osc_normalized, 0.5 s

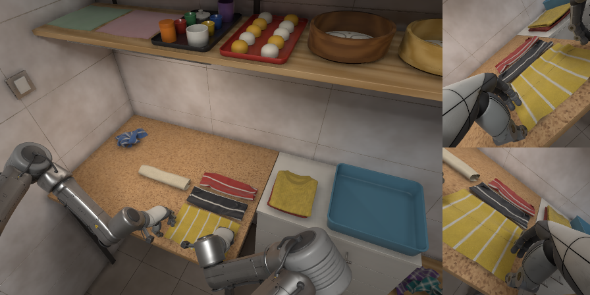R 564 -137 859, -5 3 -100, 100 0 -5, 37, tips 14 24 134, 26 77 135, 7 77 135, -11 43 72. L 562 96 853, 3 -1 -100, -99 15 -3, 38, tips 14 -24 134, 26 -78 135, 7 -78 135, -11 -43 71. Base. Camera 176 -370 1806, 64 33 -69, 41 -91 -5

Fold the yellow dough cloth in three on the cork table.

[-0.058, 0.028, -0.067, -0.030, -0.082, 0.196, 0.28, 0.000, 0.000, 0.000, 0.000, 0.000, 0.000, 0.000, 0.000, 0.000, 0.000, 0.000, 0.000, -0.024, -0.005, -0.036, 0.011, 0.026, -0.001, 0.27, 0.000, 0.000, 0.000, 0.000, 0.000, 0.000, 0.000, 0.000, 0.000, 0.000, 0.000, 0.000, 0.000, 0.000, 0.000]
